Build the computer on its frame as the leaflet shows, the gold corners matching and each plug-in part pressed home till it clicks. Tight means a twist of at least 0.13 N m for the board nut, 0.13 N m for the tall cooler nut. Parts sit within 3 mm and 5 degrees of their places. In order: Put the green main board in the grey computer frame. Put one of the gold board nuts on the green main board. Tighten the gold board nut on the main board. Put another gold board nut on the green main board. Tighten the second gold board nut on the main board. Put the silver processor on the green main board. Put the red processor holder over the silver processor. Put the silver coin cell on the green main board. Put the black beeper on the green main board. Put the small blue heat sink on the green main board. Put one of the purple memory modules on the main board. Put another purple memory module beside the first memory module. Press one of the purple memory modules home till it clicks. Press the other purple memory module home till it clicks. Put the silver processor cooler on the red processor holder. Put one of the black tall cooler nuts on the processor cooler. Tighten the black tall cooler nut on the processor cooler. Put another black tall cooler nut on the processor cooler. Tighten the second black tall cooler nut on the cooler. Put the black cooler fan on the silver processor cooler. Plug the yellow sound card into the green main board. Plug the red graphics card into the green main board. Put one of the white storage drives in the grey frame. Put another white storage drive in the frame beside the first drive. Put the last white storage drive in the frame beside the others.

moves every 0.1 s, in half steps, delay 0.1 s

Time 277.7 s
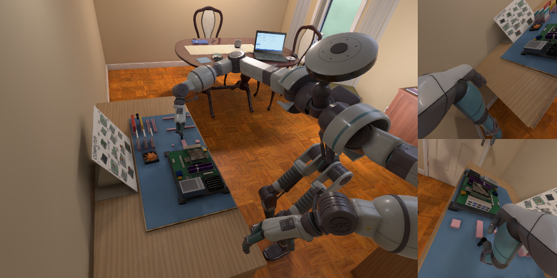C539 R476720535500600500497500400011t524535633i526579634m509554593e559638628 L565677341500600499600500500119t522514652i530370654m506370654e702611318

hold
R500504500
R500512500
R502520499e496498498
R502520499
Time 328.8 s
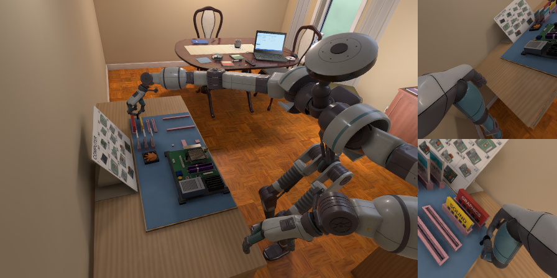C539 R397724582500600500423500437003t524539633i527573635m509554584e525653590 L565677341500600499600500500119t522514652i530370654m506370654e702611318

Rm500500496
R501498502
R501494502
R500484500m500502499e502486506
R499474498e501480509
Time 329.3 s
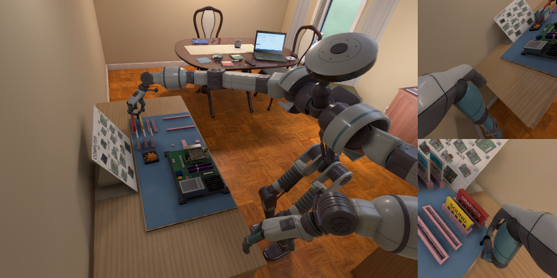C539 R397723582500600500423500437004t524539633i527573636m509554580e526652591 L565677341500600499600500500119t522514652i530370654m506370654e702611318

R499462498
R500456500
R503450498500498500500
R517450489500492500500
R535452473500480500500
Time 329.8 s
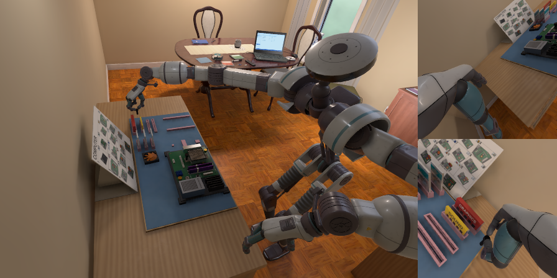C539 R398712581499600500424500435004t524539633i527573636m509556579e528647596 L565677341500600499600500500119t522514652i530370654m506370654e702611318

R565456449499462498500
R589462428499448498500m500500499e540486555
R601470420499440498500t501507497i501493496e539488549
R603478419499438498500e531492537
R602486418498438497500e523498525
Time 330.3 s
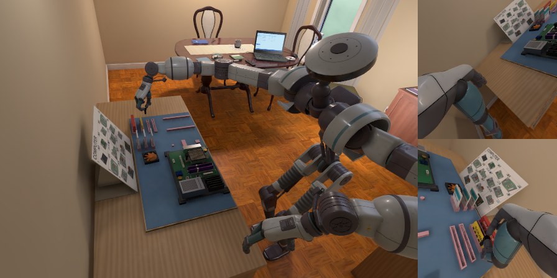C539 R420703564499600501459500409004t525539633i527573635m509556578e538643609 L565676341500600499600500500119t522514652i530370654m506370654e702611318

R602488418498438497500e516502518
R600486419498438497500e513500513
R602486418498440497500e504498507
R602486418498440497500e501500502
R602484418498438497500e499498498
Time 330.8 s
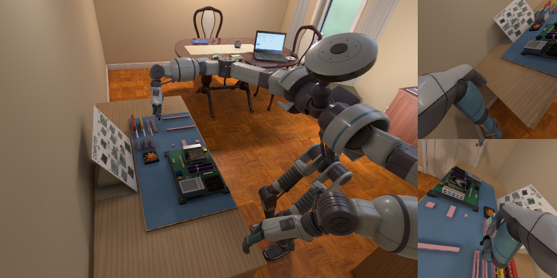C539 R446699543498600500511501401004t525539633i527573635m509556578e542643613 L565676341500600499600500500119t522514652i530370654m506370654e702611318

R602484418500438496500
R602480418500438496500
R602476418500438496500
R602476418500440496500
R601478416501440497500e475502473
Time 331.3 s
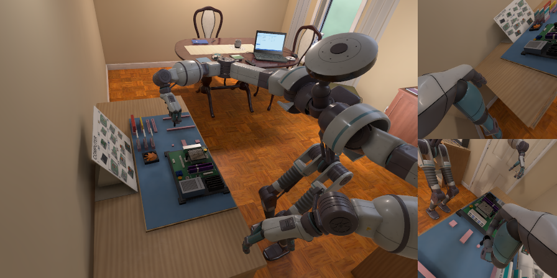C539 R473694523499600500561501420004t525539633i527573635m509556578e539643611 L565677341500600499600500500119t522514652i530370654m506370654e702611318

R599478417501438497500e468496466
R600480419500438496500
R601486416500438496500
R601496416501440497500
R600506419501440497500e457516437
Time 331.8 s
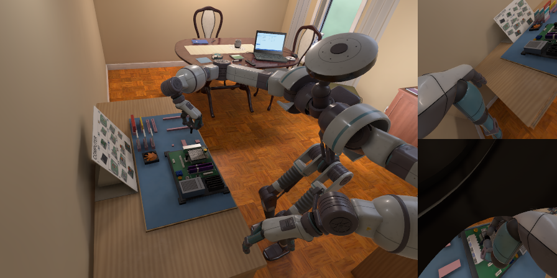C539 R499690502499600501593501463004t525539633i527573635m509556578e531644601 L565677341500600499600500500119t522514652i530370654m506370654e702612318

R591520427500446496500e461516440
R576534437498454497500e466520443
R554552455499468498500e477528458
R533562474499480498500e489530472
R514566489
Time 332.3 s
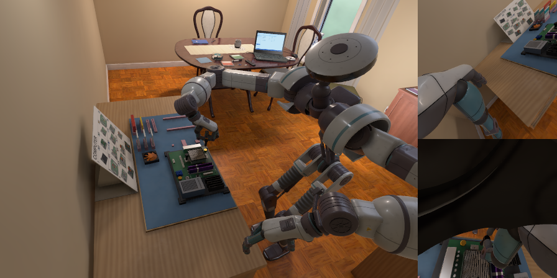C539 R516700488500600500600500498004t525539633i527573635m509556578e524650589 L565677341500600499600500500119t522514652i530370654m506370654e702611318

R505562497
R502548499500500500500
R500532500
R500516500
hold
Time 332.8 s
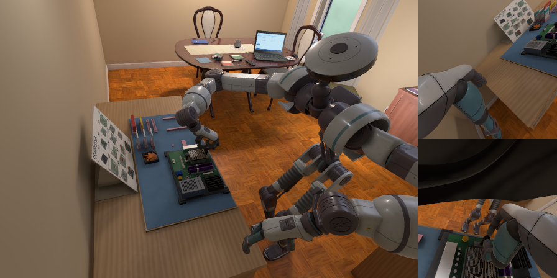C539 R517711488500600500600500499004t525539633i527573635m509556578e525655588 L565677341500600499600500500119t522514652i530370654m506370654e702611318

hold
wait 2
R497502499501500497500
R494504499504500495500
R497506499
R500506500
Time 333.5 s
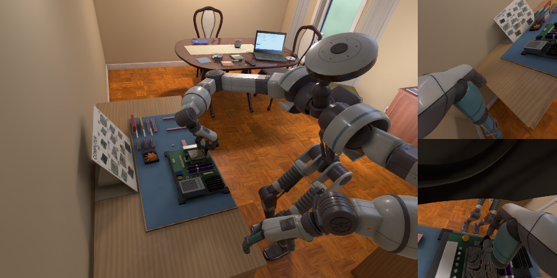C539 R516711488502600502600498499004t525539633i527573635m509556578e524656586 L565677341500600499600500500119t522514652i530370654m506370654e702611318

R501506502
R500506500
R500506500
R500506500
R500506500
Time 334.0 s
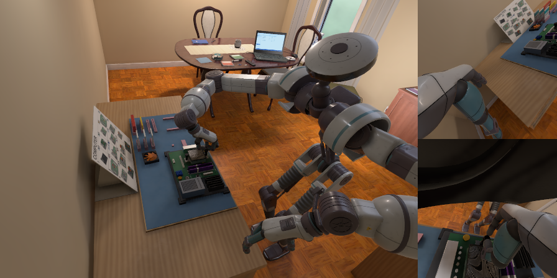C539 R516713488502600502600498499004t525539633i527573635m509556578e524656586 L565677341500600499600500500119t522514652i530370654m506370654e702611318

R500506500
R500504500
R500504500
hold
hold
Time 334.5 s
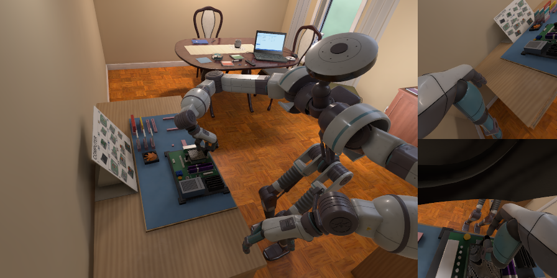C539 R516714488502600502600498499004t525539633i527573635m509556578e524657586 L565677341500600499600500500119t522514652i530370654m506370654e702611318

hold
Rt500504499i500497499
Rt499500500i500499500
Rt500499500i500501500
hold
Rt501498500i500502500
Rt500496500i499506500m500499505
Ri499506500m500499507
Rt499499500m500501509
Rm500500508
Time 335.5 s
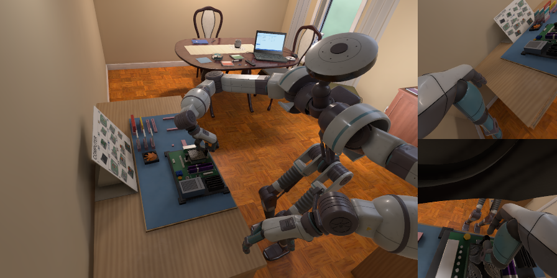C539 R516714488502600502600498499011t525535633i526579635m509554584e524657586 L565677341500600499600500500119t522514652i530370654m506370654e702611318

Rm500500507
R500494500t500501500
R500482500e497484502
R500480500m500500501e498484504
R500488500
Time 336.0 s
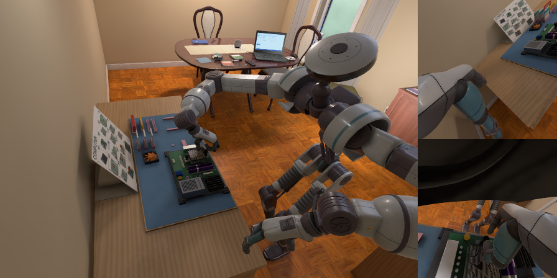C539 R516712488502600502600498499010t524537633i526580636m509555592e524655587 L565677341500600499600500500119t522514652i530370654m506370654e702611318

hold
hold
R497488502499498503500t500498500i500502500
R493476507499494510500t500495500i500505500
R489468512500490522500t500491500i499508500
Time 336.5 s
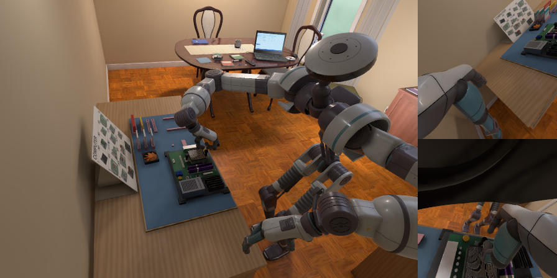C539 R515709488499600502600501501013t524535633i526582636m509555592e524653587 L564677341500600499600500500119t522514652i530370654m506370654e702611318

R486468516498488530500t500489500i499510499
R483472518496486534500t499489505i498511504
R481480519497486533500t496489511i497511510
R483494518497486528500t496490515i497510515
R485504514496488527500t499492513i498509514
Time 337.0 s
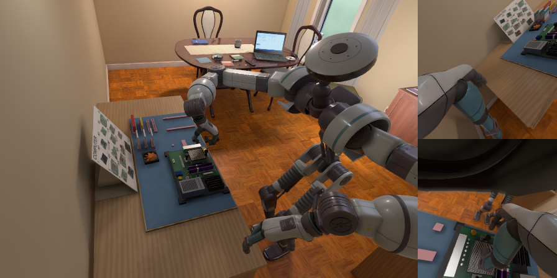C539 R510703493472596497595528512039t521518644i522599646m509555592e526648593 L565677341500600499600500500119t522514652i530370654m506370654e702611318

R490516511496492519500t502493509
R493522504498494511500t502496504i500503503
R490522488i500501501e493502490
R485518474501500502500t499498501
R492510472
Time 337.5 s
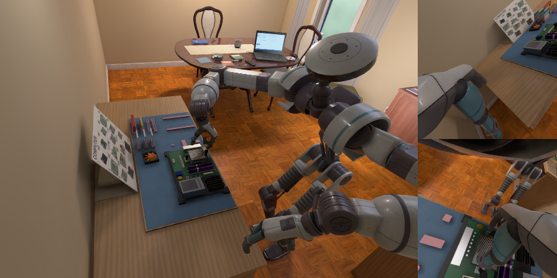C539 R507708492463593494591537516049t522511653i522606655m509555592e527649593 L565676341500600499600500500119t522514652i530370654m506370654e702611318

R504504481
R507500481
R508502478i497499500
R501502476i496498500
R496502476i496494500
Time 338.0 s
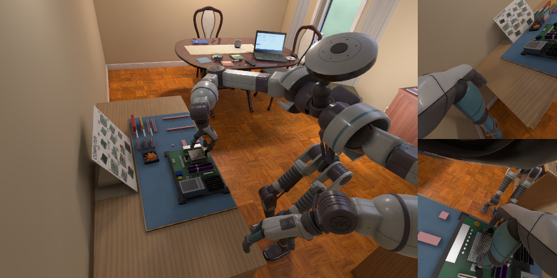C539 R508708488463593495591537517054t522509653i522612654m509555592e525650590 L565676341500600499600500500119t522514652i530370654m506370654e702611318

R489500479
R488500482i499490500
R499494479i501489501
R514488481i501489501
R535488510i501497500
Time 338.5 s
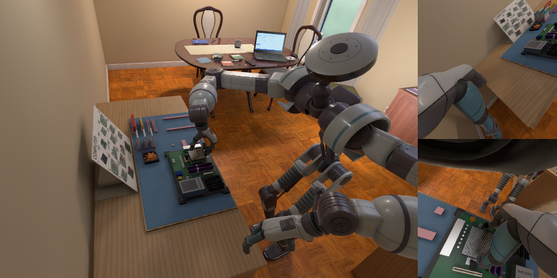C539 R508707482463593494591537516049t522509653i520602655m509555592e522651585 L565677341500600499600500500119t522514652i530370654m506370654e702611318

R543492544i501503500
R510498563i501505500
R469504558e527486545
R456512521
R470514483
